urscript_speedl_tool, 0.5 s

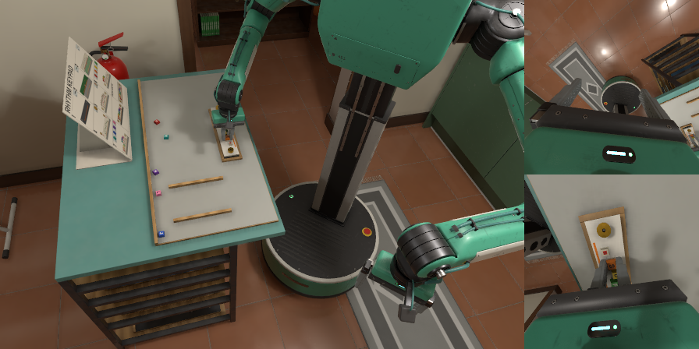R -66 1010 989, -4 100 -1, -97 -4 -26, 17. L 312 760 296, 1 100 0, -87 1 48, 110. Base. Camera 1063, 5 78 63, 100 -6 0

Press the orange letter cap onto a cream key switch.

speedl(in_tool([0.000, -0.002, 0.011, 0.00, 0.00, 0.00]), a=5) # right
rq_move(237) # right
speedl(in_tool([0.000, 0.000, 0.000, 0.00, 0.00, 0.00]), a=5) # left
rq_move(0) # left
set_base([0.000, 0.000, 0.000])
